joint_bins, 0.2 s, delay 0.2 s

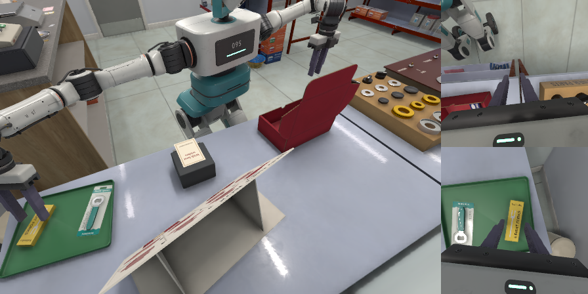R joints 104 100 -90 46 -97 83 -18, 229 -848 43, 22 -17 -96, -60 -80 0, 55. L joints 141 76 -122 126 110 -98 39, 327 328 118, 0 0 -100, 16 99 0, 32. Torso joints 216. Base. Camera 792 -577 603, -55 41 -73, 62 78 -3

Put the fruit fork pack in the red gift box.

127 128 126 128 130 126 128 102 128 128 128 128 128 128 128 63 128 128 128 128
